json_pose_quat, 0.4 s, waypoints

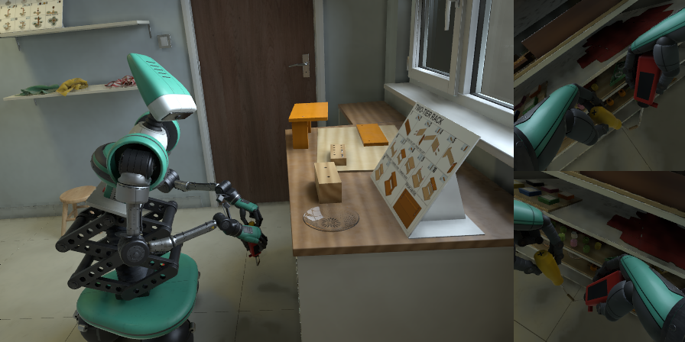R 505 -61 442, 5 39 -92, 100 -2 5, 32, tips -3 21 122, 24 65 124, 7 72 125, -12 77 122, -27 68 109. L 509 52 456, 10 -22 -97, -93 32 -17, 16, tips 15 -30 124, 24 -64 126, 4 -58 124, -10 -43 56, -22 -42 50. Base. Camera 477 -1435 1291, 5 93 -36, 99 -8 -9
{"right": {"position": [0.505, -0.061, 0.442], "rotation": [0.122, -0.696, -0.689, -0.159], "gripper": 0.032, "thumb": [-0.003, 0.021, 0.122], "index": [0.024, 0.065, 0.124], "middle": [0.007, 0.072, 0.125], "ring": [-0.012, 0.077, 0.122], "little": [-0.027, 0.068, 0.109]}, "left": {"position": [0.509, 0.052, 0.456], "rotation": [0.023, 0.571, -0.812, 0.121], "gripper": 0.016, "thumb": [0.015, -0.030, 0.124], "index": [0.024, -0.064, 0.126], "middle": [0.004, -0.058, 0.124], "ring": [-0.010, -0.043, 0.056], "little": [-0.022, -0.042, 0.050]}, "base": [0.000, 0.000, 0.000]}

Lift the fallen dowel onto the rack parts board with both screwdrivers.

{"right": {"position": [0.512, -0.060, 0.478], "rotation": [0.123, -0.694, -0.691, -0.158], "gripper": 0.017, "thumb": [0.018, 0.069, 0.102], "index": [0.020, 0.041, 0.113], "middle": [0.006, 0.056, 0.119], "ring": [-0.011, 0.070, 0.121], "little": [-0.027, 0.069, 0.109]}, "left": {"position": [0.516, 0.052, 0.491], "rotation": [0.014, 0.569, -0.815, 0.109], "gripper": 0.001, "thumb": [0.022, -0.073, 0.101], "index": [0.018, -0.030, 0.108], "middle": [0.005, -0.044, 0.117], "ring": [-0.011, -0.043, 0.056], "little": [-0.021, -0.041, 0.052]}}
